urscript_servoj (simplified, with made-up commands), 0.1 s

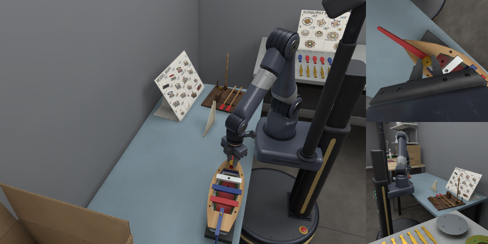R joints -55 27 107 0 46 5, 266 297 892, 0 0 -100, -77 64 0, 24. Torso joints 478. Base. Camera 234 1110 1788, 23 -74 -64, -97 -26 -4
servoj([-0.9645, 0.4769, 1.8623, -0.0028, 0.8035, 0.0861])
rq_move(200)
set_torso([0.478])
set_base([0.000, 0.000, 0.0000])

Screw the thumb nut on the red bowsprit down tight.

servoj([-0.9648, 0.4784, 1.8578, -0.0014, 0.8083, 0.5722])
rq_move(255)
set_base([0.000, 0.000, 0.0001])
